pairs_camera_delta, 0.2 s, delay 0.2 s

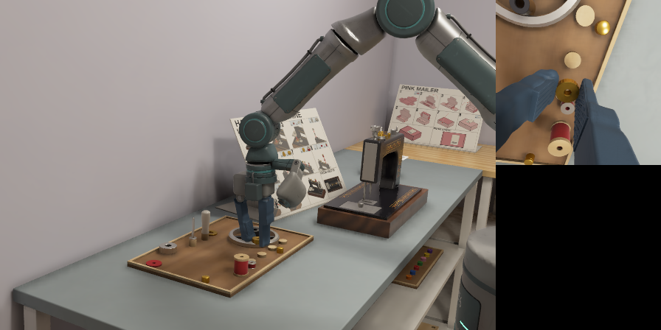R 32 165 1331, 2 98 19, 87 7 -49, 23. Base. Camera 521, 5 -97 -23

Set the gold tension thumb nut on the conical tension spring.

position x=+29 y=-83 z=+12 rotation rx=-0.2 ry=+3.7 rz=+0.9 grip=-3 | base forward=+0 left=+0 turn_left=+0.0
